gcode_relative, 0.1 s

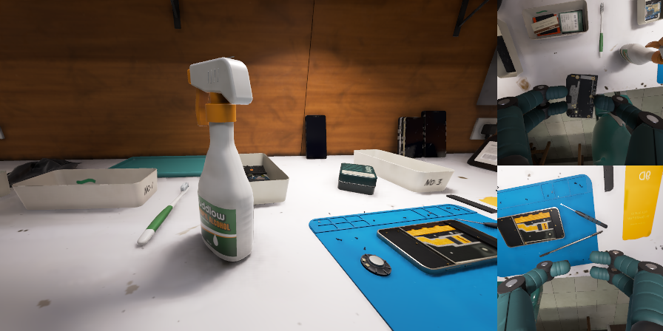R 382 -358 863, 0 -3 -100, 12 -99 3, 24, tips 0 -21 129, 12 20 131, -12 20 131. L 358 245 1043, 0 2 -100, -8 -100 -2, 32, tips 0 26 129, 12 -23 130, -12 -24 130. Base. Head 3 17. Camera 186 6 927, 95 5 -30, 5 -100 0

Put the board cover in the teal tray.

T2 G91 G1 X0.0 Y0.0 Z0.0 A0.0 B0.0 C0.0 S28.5
M100 (base) 0.2 2.2 0.0
